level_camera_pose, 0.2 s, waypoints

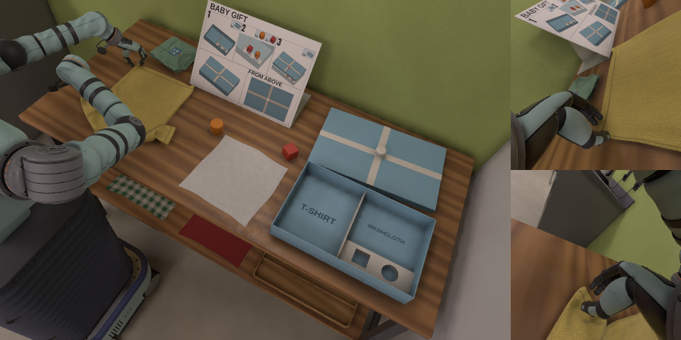R -539 962 935, 0 100 -1, -37 1 93, 22, tips 13 22 105, 18 57 105, 4 56 105. L -389 968 1108, 1 100 0, -96 0 -29, 19, tips 12 -24 105, 18 -56 105, 4 -55 105. Base. Camera 994, 5 83 55, 100 -7 0
R365740484500600499463501593022t500500500i500500500m500500500 L403742527501600500404500471019t500500500i500500500m500500500 B500500500

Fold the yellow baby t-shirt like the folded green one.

R365742484500600500463500593021t500500499m500501500 L403743527500600500404500471020
